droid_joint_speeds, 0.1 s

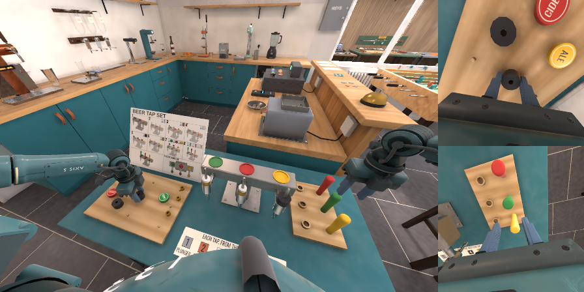R joints 111 63 -123 103 -84 74 -138, 441 -340 186, 0 0 -100, -10 -100 0, 46. L joints 77 74 -110 99 -99 59 -46, 383 416 32, -1 0 -100, 96 27 -1, 37. Torso joints 454. Base. Head 11 40. Camera 113 16 592, 75 15 -64, 19 -98 0

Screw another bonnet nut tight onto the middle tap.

[0.00, 0.01, 0.00, 0.01, 0.00, 0.00, 0.00, 0.59, 0.20, 0.20, 0.13, 0.24, 0.05, 0.33, 0.16, 0.76, 0.001, 0.000, 0.000, 0.00, 0.00, 0.00]
